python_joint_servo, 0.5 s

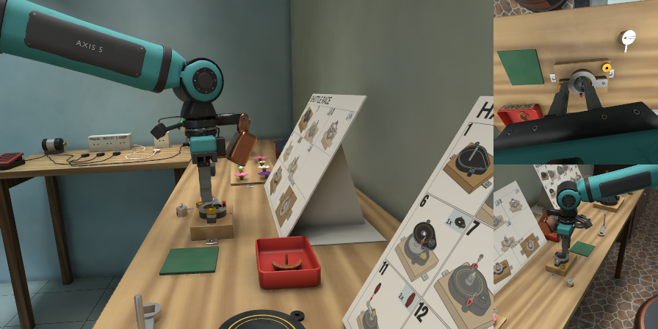R joints -40 2 105 0 72 17, 528 390 82, 0 -1 -100, -40 92 -1, 29. Camera 776 -276 284, -23 95 -20, 97 22 -5
arm.servo_j([-0.698, 0.041, 1.840, -0.007, 1.259, 0.292])
arm.gripper.move(0.029)

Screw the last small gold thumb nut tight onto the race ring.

arm.servo_j([-0.732, 0.045, 1.839, -0.004, 1.254, -0.715])
